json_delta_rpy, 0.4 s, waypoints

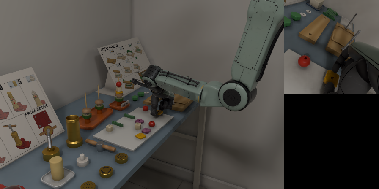R 508 -209 19, 10 -3 -99, -14 -99 1, 15, tips 23 32 129, 24 79 131, 8 52 80, -13 49 71. Camera 38 876 577, 43 -83 -36, -89 -46 0

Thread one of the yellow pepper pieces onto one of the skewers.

{"arm": {"position": {"x": 39.7, "y": 18.6, "z": 48.0}, "rotation": {"roll": -0.1, "pitch": 0.1, "yaw": 3.2}, "grip": 0.10, "thumb": {"thumb_x": -1.0, "thumb_y": 2.0, "thumb_z": -1.2}, "index": {"index_x": 0.5, "index_y": -3.8, "index_z": -1.2}, "middle": {"middle_x": 0.0, "middle_y": 0.4, "middle_z": -0.9}, "ring": {"ring_x": 0.0, "ring_y": 0.9, "ring_z": -1.8}}}
